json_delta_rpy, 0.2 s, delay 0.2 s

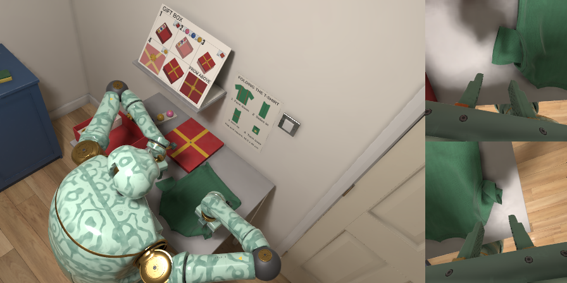R 373 -156 896, 1 -1 -100, 9 -100 1, 43. L 345 174 899, 0 0 -100, -13 -99 0, 44. Base. Camera -83 -467 2097, 49 42 -77, 78 -60 16

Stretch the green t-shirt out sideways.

{"right": {"position": {"x": 3.9, "y": -7.5, "z": -8.5}, "rotation": {"roll": 0.4, "pitch": 0.3, "yaw": -0.8}}, "left": {"position": {"x": 2.2, "y": 0.1, "z": -8.6}}}
